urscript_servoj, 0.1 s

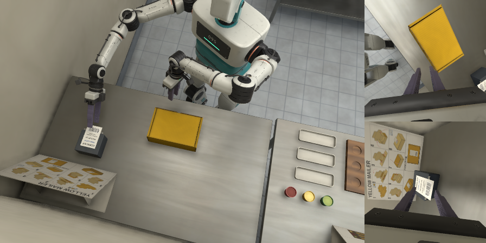R joints 83 30 -91 52 103 -34 -110, 775 -182 952, 64 41 -65, -55 -35 -76, 63. L joints 121 12 -107 105 107 -75 6, 407 8 1019, 17 3 -99, 97 15 17, 30. Torso joints 372. Base. Camera 805 476 2272, -25 -25 -93, -72 70 0
servoj([1.4428, 0.5266, -1.5898, 0.9018, 1.8013, -0.5957, -1.9159]) # right
rq_move(130) # right
servoj([2.1082, 0.2162, -1.8731, 1.8390, 1.8712, -1.3037, 0.0982]) # left
rq_move(195) # left
set_torso([0.372])
set_base([0.000, 0.000, 0.0000])

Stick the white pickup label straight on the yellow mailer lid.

servoj([1.4156, 0.4746, -1.5635, 0.8187, 1.8185, -0.5957, -1.9704]) # right
set_base([0.000, 0.000, 0.0003])
